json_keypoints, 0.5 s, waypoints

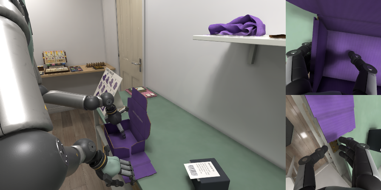R 339 -267 33, 57 -5 -82, 76 -33 55, 29, tips 0 -24 145, 23 23 147, 0 22 147, -23 22 146. L 475 77 24, 31 5 -95, -7 -99 -8, 83, tips 0 51 145, 23 -50 147, 0 -50 147, -23 -50 146. Base. Camera 133 -746 591, 48 80 -36, 85 -52 -1
{"right": {"points": [270.5, -260.8, 131.4, 320.5, -259.2, 19.7, 357.6, -275.3, 46.6], "thumb": [0.0, -24.0, 144.8], "index": [23.0, 22.6, 146.9], "middle": [0.0, 22.3, 146.6], "ring": [-23.0, 22.3, 146.5]}, "left": {"points": [437.6, 70.6, 138.3, 471.4, 26.0, 20.3, 478.5, 128.2, 28.5], "thumb": [0.0, 50.6, 144.7], "index": [23.0, -49.9, 146.8], "middle": [0.0, -49.8, 146.5], "ring": [-23.0, -49.6, 146.3]}, "base": [0.0, 0.0, 0.000]}

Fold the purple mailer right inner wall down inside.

{"right": {"points": [280.1, -247.2, 111.6, 319.7, -242.7, -7.7, 376.1, -270.1, 33.7], "thumb": [0.0, -36.5, 144.9], "index": [23.0, 35.8, 146.9], "middle": [0.0, 35.9, 146.6], "ring": [-23.0, 35.9, 146.5]}, "left": {"points": [434.7, 65.8, 125.5, 466.4, 21.8, 4.9, 475.0, 131.7, 18.2], "thumb": [0.0, 58.7, 145.7], "index": [23.0, -50.3, 146.8], "middle": [0.0, -50.2, 146.5], "ring": [-23.0, -49.6, 147.3]}, "base": [0.1, 0.0, 0.000]}
